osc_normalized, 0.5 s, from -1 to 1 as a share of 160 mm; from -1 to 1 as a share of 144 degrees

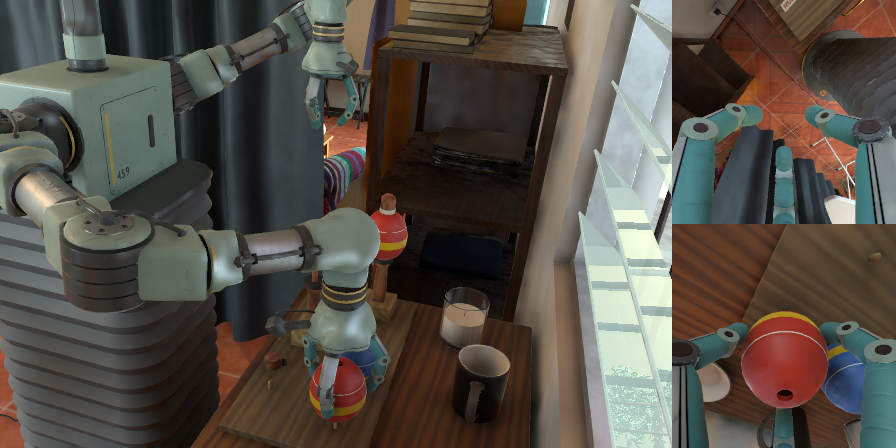R 572 -231 993, 0 0 -100, 0 100 0, 74, tips 0 -45 146, 39 22 146, -39 23 146. L 389 228 1247, 0 0 -100, -22 -98 0, 47, tips 0 31 147, 27 -16 147, -28 -16 147. Base. Camera 738 -867 1570, -25 87 -44, 95 30 5

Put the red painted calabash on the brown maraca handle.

[-0.194, 0.326, 0.537, 0.000, 0.000, 0.000, 0.16, 0.000, 0.000, 0.000, 0.000, 0.000, 0.000, 0.000, 0.000, 0.000, 0.000, 0.000, 0.000, 0.000, 0.000, 0.000, 0.33, 0.000, 0.000, 0.000, 0.000, 0.000, 0.000, 0.000, 0.000, 0.000, 0.000, 0.000, 0.000]
